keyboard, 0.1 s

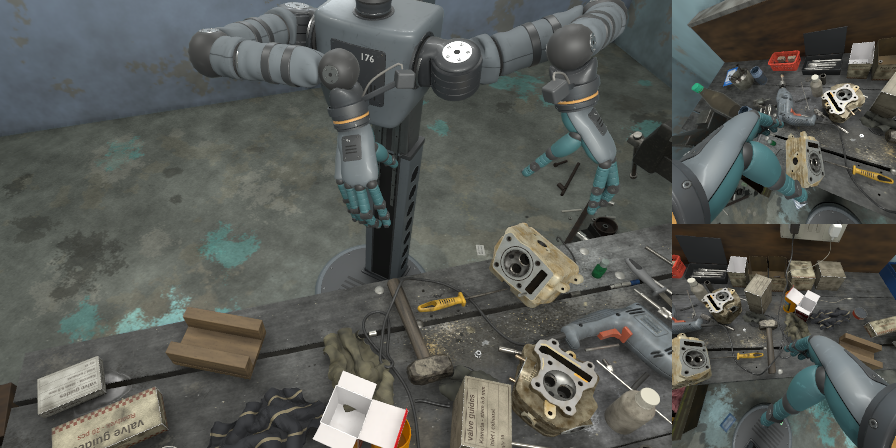R 67 569 563, 45 88 18, -21 30 -93, 96, tips 15 -12 123, 21 106 124, 4 106 125, -13 107 122, -28 104 102. L 350 548 539, -25 97 -5, -79 -17 58, 96, tips 15 12 123, 21 -106 124, 4 -106 125, -13 -107 122, -28 -104 102. Camera 823, -3 76 65, 100 4 0

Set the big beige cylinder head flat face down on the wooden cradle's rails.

R> d7 f4 s1 q1 l1 L> d4 f4 w3 q4 j1
